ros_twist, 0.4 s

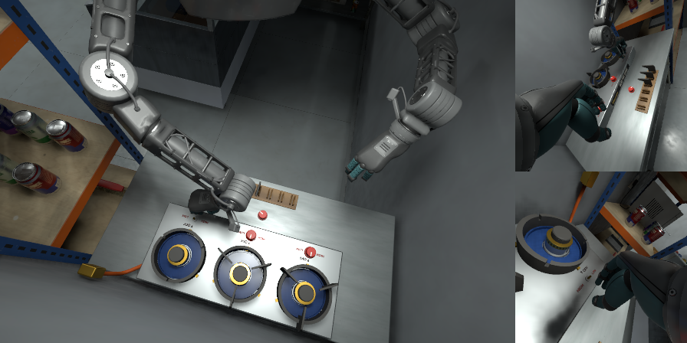R 519 -143 136, -9 2 -100, -15 -99 0, 22, tips 15 28 125, 23 65 125, 6 65 126, -10 40 66. L 486 286 313, 3 7 -100, -52 85 5, 36, tips 15 -22 124, 24 -72 126, 7 -72 126, -10 -40 66. Base. Camera 744 -35 917, -41 7 -91, 8 100 4

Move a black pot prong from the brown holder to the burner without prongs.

right_twist: {linear: {x: -0.173, y: 0.128, z: -0.058}, angular: {x: 0.11, y: 0.48, z: -0.27}}
right_gripper: {position: 0.022}
right_thumb: {thumb_x: 0.000, thumb_y: 0.000, thumb_z: 0.000}
right_index: {index_x: 0.000, index_y: 0.000, index_z: 0.000}
right_middle: {middle_x: 0.000, middle_y: 0.000, middle_z: 0.000}
right_ring: {ring_x: 0.000, ring_y: 0.000, ring_z: 0.000}
left_twist: {linear: {x: 0.000, y: 0.000, z: 0.000}, angular: {x: 0.00, y: 0.00, z: 0.00}}
left_gripper: {position: 0.035}
left_thumb: {thumb_x: 0.000, thumb_y: 0.000, thumb_z: 0.000}
left_index: {index_x: 0.000, index_y: 0.000, index_z: 0.000}
left_middle: {middle_x: 0.000, middle_y: 0.000, middle_z: 0.000}
left_ring: {ring_x: 0.000, ring_y: 0.000, ring_z: 0.000}
cmd_vel: {linear: {x: 0.000, y: 0.000}, angular: {z: 0.000}}
